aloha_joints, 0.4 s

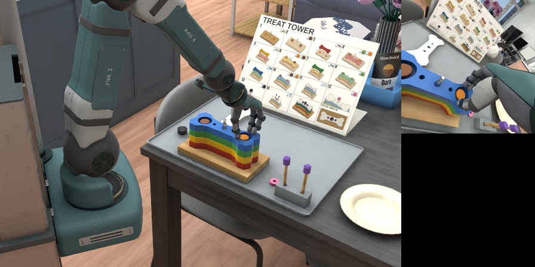R joints -16 7 133 3 0, 484 141 126, -1 0 -100, 96 28 -1, 34, tips 15 22 125, 24 72 126, 7 71 125. Torso joints 518. Base. Camera -29 -864 834, 30 79 -54, 94 -35 2
[-0.288, 0.124, 2.325, 0.053, 0.002, 0.35, 0.015, 0.022, 0.125, 0.024, 0.072, 0.126, 0.007, 0.071, 0.125, 0.518, 0.000, 0.000, 0.000]

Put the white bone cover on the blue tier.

[-0.395, 0.225, 2.122, 0.202, 0.005, 0.61, 0.015, 0.010, 0.124, 0.024, 0.083, 0.126, 0.007, 0.084, 0.125, 0.518, 0.000, 0.000, 0.000]
